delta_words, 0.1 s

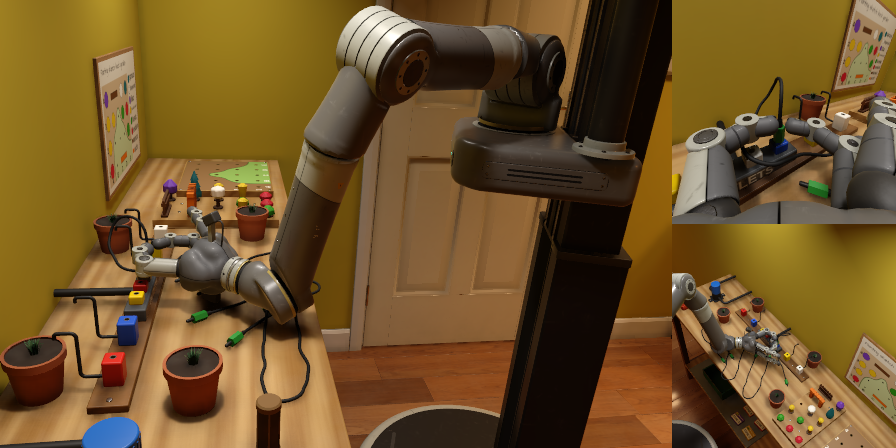R -310 399 902, -90 -6 43, 43 0 90, 7, tips 0 -19 157, 30 114 166, 0 12 158, -30 113 167. Camera 481, 2 35 94, 100 -6 0

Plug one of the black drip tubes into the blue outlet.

R right 1 down 1 tipaway 0 open 25t500490501i500510492m500515501r500511491
